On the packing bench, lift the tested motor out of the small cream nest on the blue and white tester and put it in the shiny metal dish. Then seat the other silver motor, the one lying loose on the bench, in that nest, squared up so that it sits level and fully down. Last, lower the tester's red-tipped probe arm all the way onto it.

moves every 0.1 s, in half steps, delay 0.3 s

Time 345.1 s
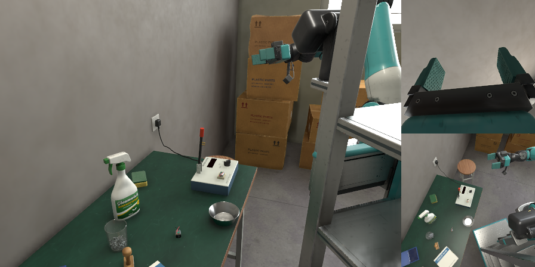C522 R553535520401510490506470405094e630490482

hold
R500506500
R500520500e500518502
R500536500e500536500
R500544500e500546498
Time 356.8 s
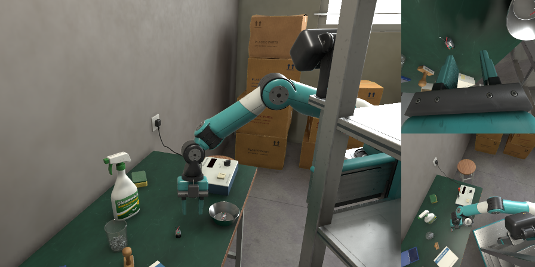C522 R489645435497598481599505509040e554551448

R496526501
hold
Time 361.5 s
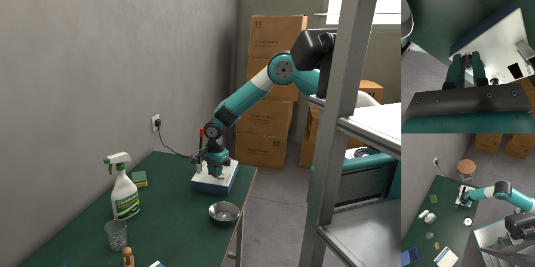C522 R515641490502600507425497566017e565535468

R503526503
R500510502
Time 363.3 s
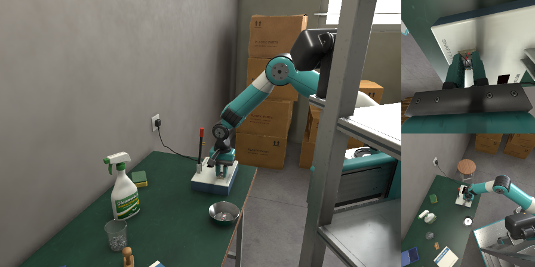C522 R521649500499600500405499532017e566539478

hold
R500498500
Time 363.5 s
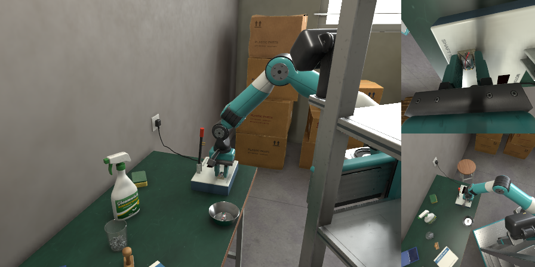C522 R521649500500600500405500532028e566539478

R500486500
R500468502500504502500
R498446508502516509500
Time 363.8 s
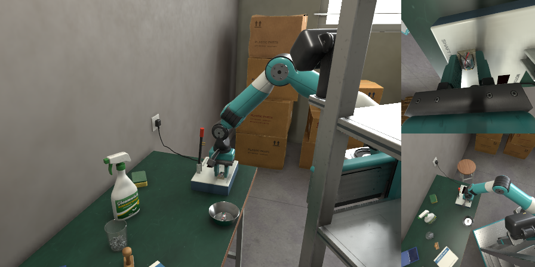C522 R521649500500600500405500532028e566539478

R496432516504530517503
R494428519505546526500
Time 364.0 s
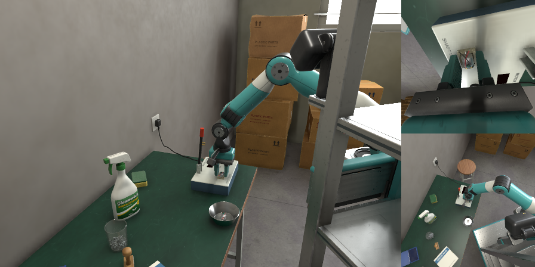C522 R521647500500600500405500532028e567538478

R493434523503556531500
R490438524500560537500
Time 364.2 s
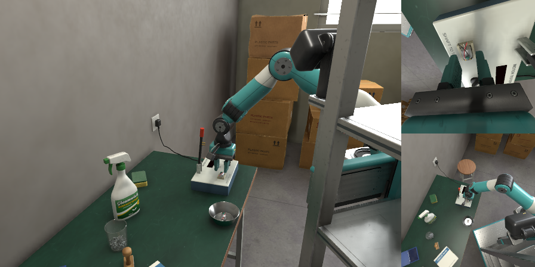C522 R521641501496600501408496539029e569535478

R489438522498560538504
R486440517493558539500
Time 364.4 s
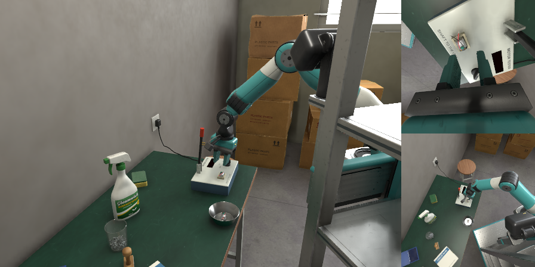C522 R520634503487599504417487554031e573528477

R484440515491558541500
R483444511486558542500
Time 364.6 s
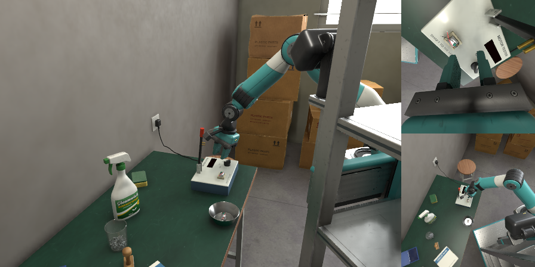C522 R519628505475596508433476570035e577523477

R480444506482556543504
R477446503480552545500
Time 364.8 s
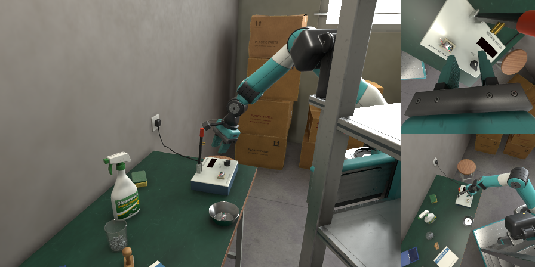C522 R518622507463592512453470583035e582519476

R475448501477550546500
R472450496473548547500
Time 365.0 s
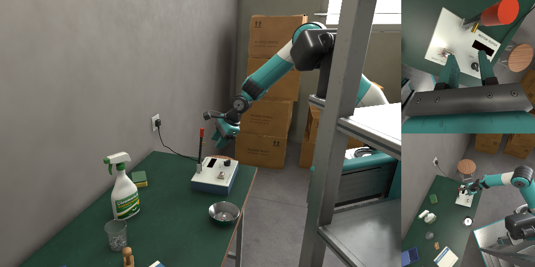C522 R516616508453587516476469592039e585515475

R472454496473542545503
R477462495477534538500
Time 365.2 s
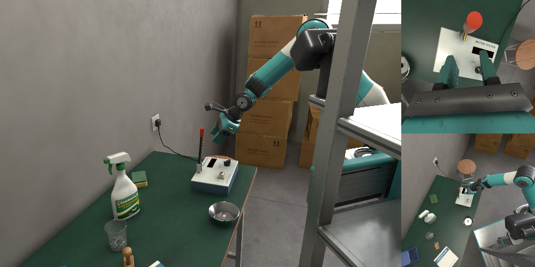C522 R513610508443579520498474597039e588513474

R482470496481524529500
R490484498488512516500
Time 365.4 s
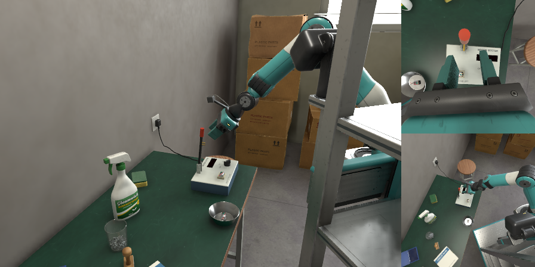C522 R511605508434571523517485597042e589511473

hold
hold
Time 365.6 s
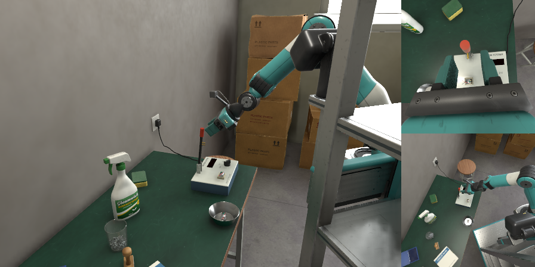C522 R508601507428564525530495595042e590510472

hold
R489512504500500500495
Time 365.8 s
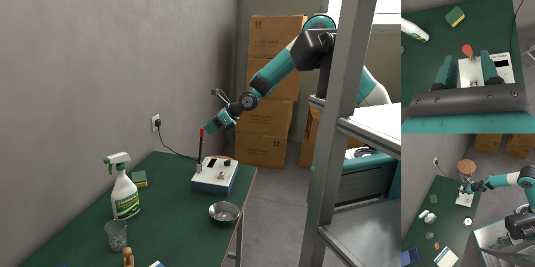C522 R508600507426562526533500594042e590510472

R476522507502500500489
R465530511
R465530511
